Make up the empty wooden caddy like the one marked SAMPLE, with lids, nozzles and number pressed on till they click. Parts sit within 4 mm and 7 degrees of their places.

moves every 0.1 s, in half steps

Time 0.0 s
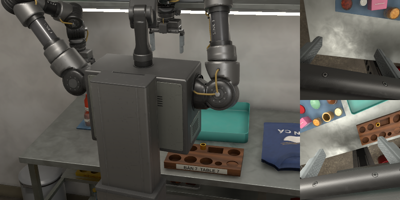C525 R509651679500600500594500465110e550570622 L415685699500600500594500465110e373586660

hold
B495500500
B483500500
B468500501
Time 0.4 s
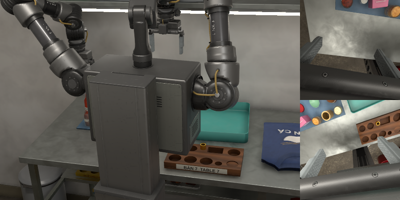C525 R508652677500600499594500465110e549570620 L414685696500600499594500465110e372586657

B455500501
B446500501
B444500501
B448500501
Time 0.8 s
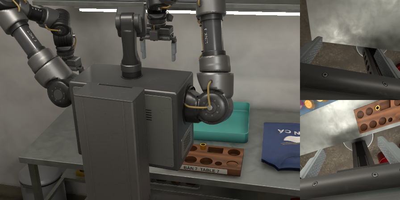C525 R499651653500600500594500466110e542570600 L405684673500600500594500466110e365586637

B458500501
B472500501
B488500500
hold
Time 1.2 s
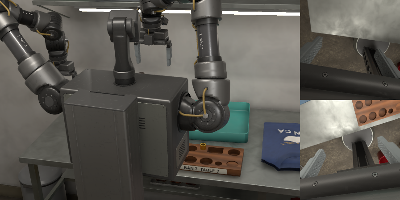C525 R495651644500600501594500466110e537570588 L402684663500600500594500466110e360586625

hold
hold
hold
hold
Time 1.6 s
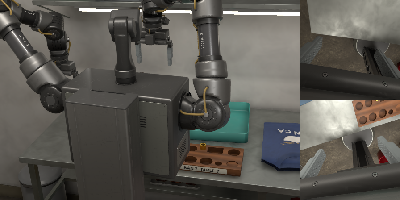C525 R496651645500600500594500466110e537570588 L402685664500600500594500466110e360586625

hold
hold
hold
R500498500 L500498500
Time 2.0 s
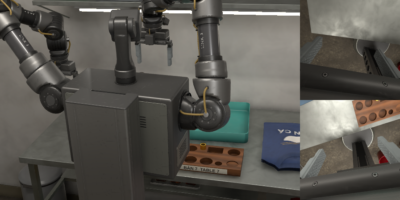C525 R496651645500600500594500466110e537570588 L402685665500600500594500466110e360586625

R500490498e500490500 L500490498e500490500
R500478498e500480500 L500478498e500480500
R500468500e500468500 L500468500e500468502
R500460500e500460500 L502460500e500460500
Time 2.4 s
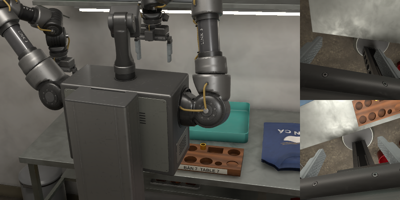C525 R496646645500600500594500466110e537567588 L402680664500600500594500466110e360583625

R500450500e500454498 L500450500e502452498
R502442498e499450494 L500442500e501448492
R502446498e499452496 L500446498e501450496
R500452500e500454500 L500452498e500454500
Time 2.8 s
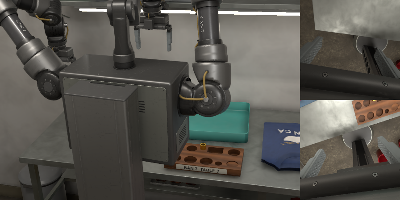C525 R496636645500600500594500466110e537557587 L402669664500600500594500466110e361573624

R500456500e500454502 L500456500e500456502
R500456502e500454500 L500456502e500456502
R500454500e500454498 L500454502e500454500
R500452500e500454498 L502450500e500454498
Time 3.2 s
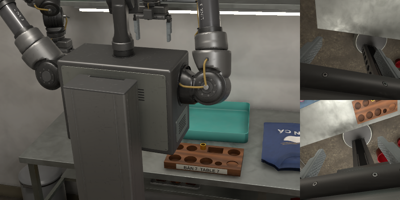C525 R496627645500600500594500466110e537548587 L402660665500600500594500466110e360564624

R500454498e500456500 L502454498e500454500
R502458498e500456502 L500458498e500456502
R500456500e500454500 L500456500e500454500
R500454502e500454500 L500454502e500454500
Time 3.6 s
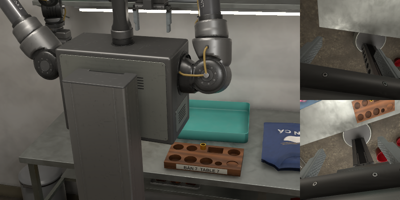C525 R496618645500600500594500466110e537539587 L402651664500600500594500466110e360555624

R500456500e500454500 L500454500e500454500
R502456498e502454502 L500456498e500456502
R502454498e500454500 L500454498e500454500
R500452500e500454500 L500454500e500454500
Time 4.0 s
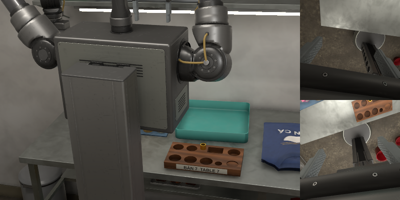C525 R496608645500600500594500466110e537530587 L402642664500600500594500466110e360546624

R500454500e500454500 L500454500e500454500
R500454500e500454500 L502454500e500454500
R500454500e500454500 L502454500e500454500
R500454500e500456500 L500454500e500456500
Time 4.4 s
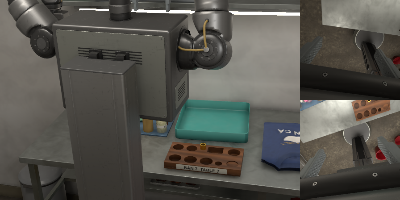C525 R496599645500600500594500466110e537521587 L402633664500600500594500466110e361537624

R500458500e500456502 L500458500e500456502
R500468500e503458506 L500466500e499460508
R500478500e503468506 L500478500e499470508
L500488500e499484504
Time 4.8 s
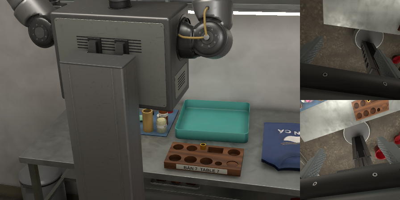C525 R496593645500600500594500466110e537513588 L402627664500600500594500466110e360529625

hold
hold
hold
hold
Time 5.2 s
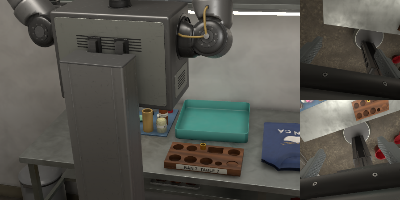C525 R496593645500600500594500466110e537513588 L402627664500600500594500466110e360528625

L503502504502502498500e488512504
R502498500 L505508509505502495500e479522507
L504512516507502493500e475526508
L502512516507502493500
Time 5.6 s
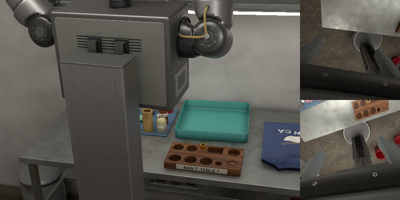C525 R496593645500600500594500466110e537513588 L403629667504600503593498464110e357532626

L502512518507502491500
L504512518509502491500
L507514521511504490500
L507516523511504488500
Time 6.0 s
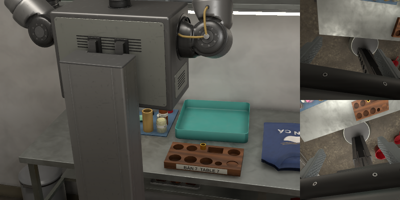C525 R496593645500600500594500466110e537513588 L404632670510599509592494462110e353536627

L508520529512504486500
L507522533514502486500
L507524535518502485500
L509524537520502485500
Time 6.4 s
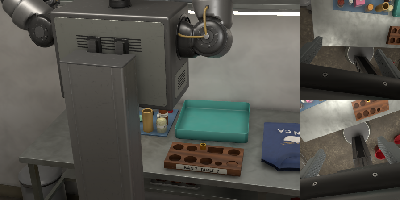C525 R496593645500600500594500466110e537513588 L405636677520596519591489460110e346545628

L511526539522502483500
L512528543522500483500
L512532547524498483500
L511534549526496482500
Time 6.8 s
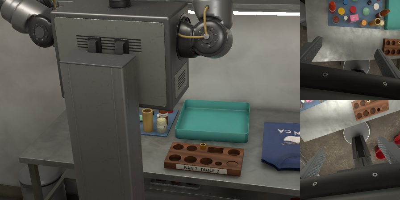C525 R496593645500600500594500466110e537512588 L407642686531589533589485458110e338558630

L511536549528494482500
L511538547528492484500
L510540545526490486500
L510540543526488486500
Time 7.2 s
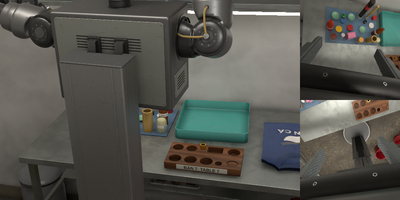C525 R496593645500600500594500466110e537513588 L409650695538578550590483460110e332577630

L510544541527484488500
L509546539525482489500
L507550533521480493500
L506552527519478493500e505630491
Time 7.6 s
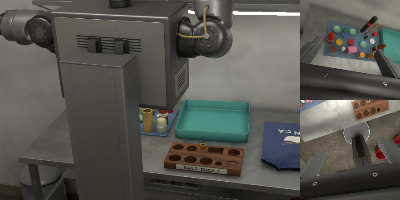C525 R496593645500600500594500466110e537512588 L411660703535566566593482468110e329600630

L509556519516476496500e513630492
L508558511512474498500
L513560504508476501500
L514560496505476503500
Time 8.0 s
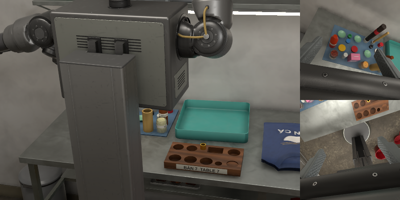C525 R496593645500600500594500466110e537513588 L412671705524561576597483483110e333625628

L517558492501476504500
L518558485499478504500
L520556481497480505500
L521554475495482507500
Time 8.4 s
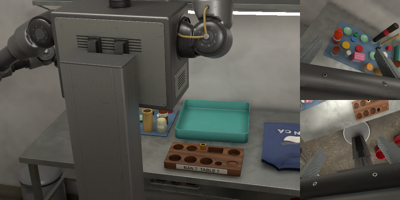C525 R496593645500600500594500466110e537513588 L416683702511562578599486498110e341645626

L524550470493484507500
L526544470491486507500e552576481
L526540470491486505500e562582469
L526536468491488505500
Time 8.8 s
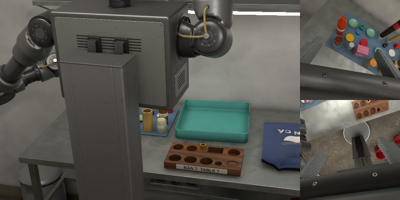C525 R496593645500600500594500466110e537512588 L421692696500567574599491508110e352661622

L524532468489490506500
L522528471491492505500
L522526471491494505500
L519518477493494505500
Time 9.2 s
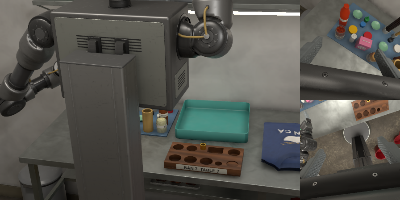C525 R496593645500600500594500466110e537512588 L425697690494571570599495513110e361670619

L519520477490496503500
L517516479492496503500
L515512480494498503500
L514510482494498503500
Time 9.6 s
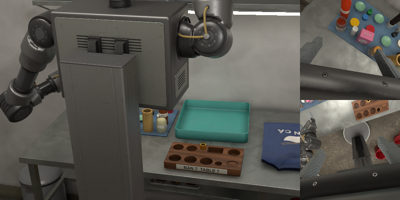C525 R496593645500600500594500466110e537512588 L429700686491575566599498516110e367675617

L512510484494498503500
L512508486494498503500
L507504491
hold
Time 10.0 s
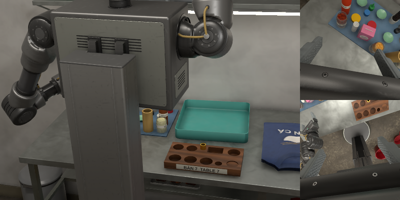C525 R496593645500600500594500466110e537512588 L430701684489577563599500517110e371677615

hold
hold
B500500498
B500500493
B500500485
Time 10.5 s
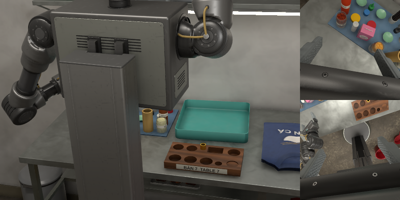C525 R496593645500600500594500465110e537512588 L431701684490576564599500516110e371677616

B500500477
L504500499 B500500469
B500500461
B499500453
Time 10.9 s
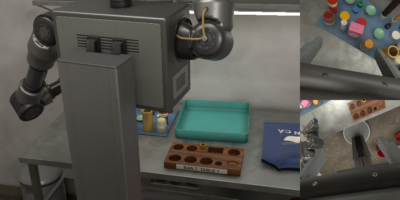C525 R504593642500600500590500457110e540512582 L443701687495576564600500508110e377677625

R502500498 B499500447
L502498500 B500500442
B500500436
R504500499 B500500431
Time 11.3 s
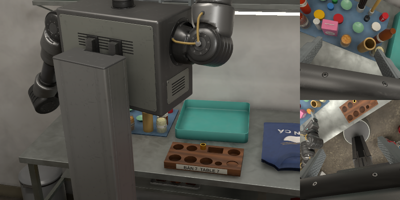C525 R519593635500600500582500442110e544512569 L467701689506576564600500490110e391677639

L502500500 B500500427
B500500423
B499500419
B499500417
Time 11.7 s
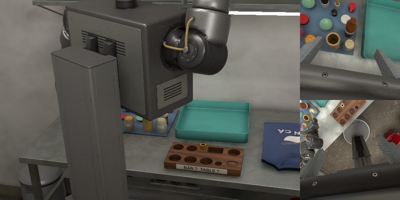C525 R537593622500600500567500425110e547512552 L498701687520577561595500468110e413677655

B499500415
B500500415
B500500416
B500500416
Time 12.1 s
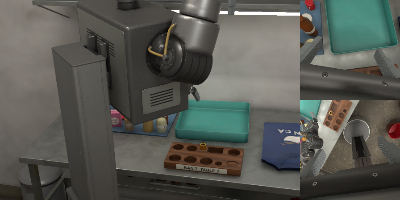C525 R552593602500600500546500411110e544512533 L531701675535576554584500446110e440677666

B499500416
B499500419
B500500422
B500500426
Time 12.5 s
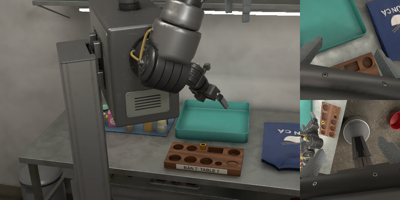C525 R562593581500600500523500403110e537512515 L558701657547576544569500427110e468677669

B500500429
B499500435
B500500440
B500500447
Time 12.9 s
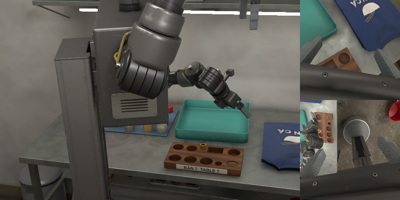C525 R566593563500600500504500400110e529512503 L577701638555577534553500415110e491677667

B500500453
R500500502 L500500502 B499500461
B500500469
L498500502 B500500476
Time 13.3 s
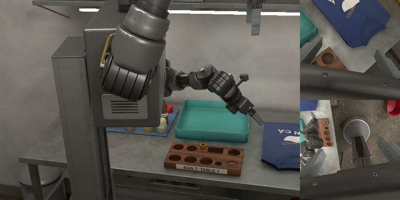C525 R566593551500600500492500400110e523512496 L587701624558576527542500409110e505677664

L498500502 B500500484
R500500502 L498500502 B500500492
B497500498
B488500501
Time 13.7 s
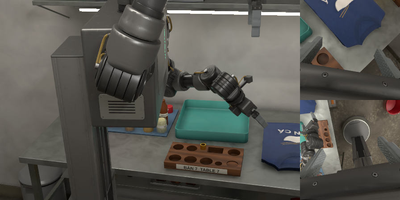C525 R566593548500600500488500401110e520512495 L589701621559577525539500408110e508677663

B477500502
B465500503
B456500504
B446500505
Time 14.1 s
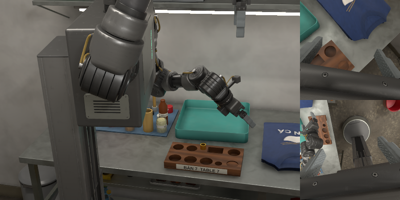C525 R554594550500600500489500401110e507513497 L575702623559577526540500408110e494677665

B440500505
B435499506
B433499506
B432500505
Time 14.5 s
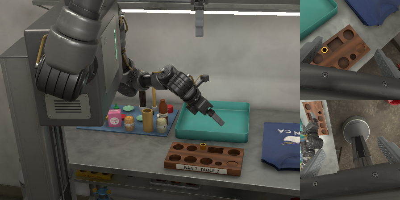C525 R526593555500600500491500400110e482513500 L547702628558577527542500409110e465677668

B435500503
R500500498 B438500505
B444499506
B452500505
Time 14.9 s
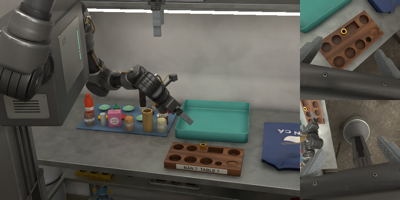C525 R499593558500600500492500400110e456512503 L519701632558576528543500410110e437677671

B462500502
B472500501
B484500502
hold
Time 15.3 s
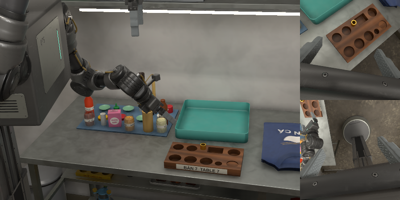C525 R486593560501600500493500400110e444512504 L505701634558576528544500410110e424677672

hold
hold
hold
hold
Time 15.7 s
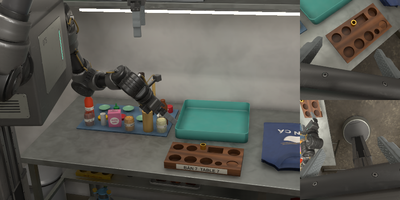C525 R488594560500600500493500400110e444513504 L507702634558577528544500410110e424677672

hold
hold
hold
hold
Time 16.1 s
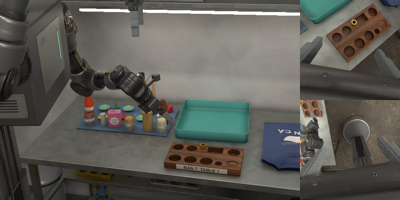C525 R487593560500600500493500400110e444512505 L506701634558576528544500410110e424677672

L500494512498498502460
L493486525499496504460
L484490547497492506460
L482500563497490506460
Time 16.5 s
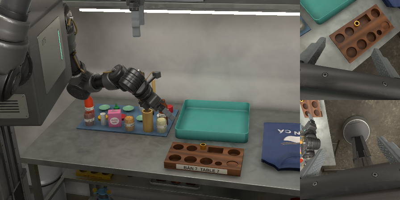C525 R487593560500600500493500400110e444512504 L505700638555578528546500411090e418680669

L481512581495486509467
L480520592495484511500
L474526603494484513500
L470526607492484513500
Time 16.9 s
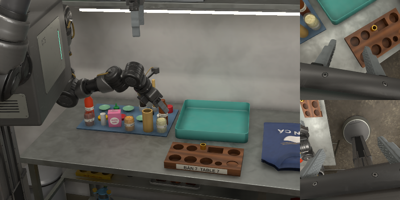C525 R487593560500600500493500400110e444512504 L501703656546583530554500416057e405685659

L466530608490486516500
L464534608490488516500
L464540606492492515500
L464542604494498513500
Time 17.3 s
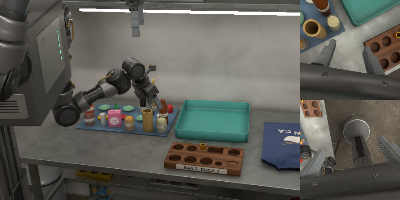C525 R487593560500600500493500400110e444512504 L494710676535590526560500420057e409692634

L463544598493502511500
L466544588495506509500
L470540573497506506500
L476532560500506502500
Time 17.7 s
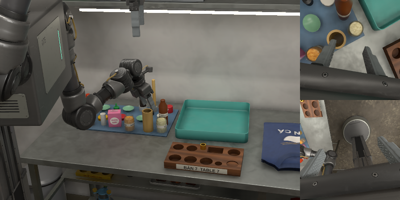C525 R487593560500600500493500400110e444512504 L487719694530593521558500418057e424692625

L484526543502506500500
L492518527
L498508514
hold
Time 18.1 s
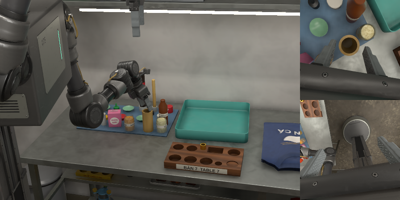C525 R487593560500600500493500400110e444512504 L484723700531593521555500417057e430691623

hold
hold
hold
L500500500500502500500
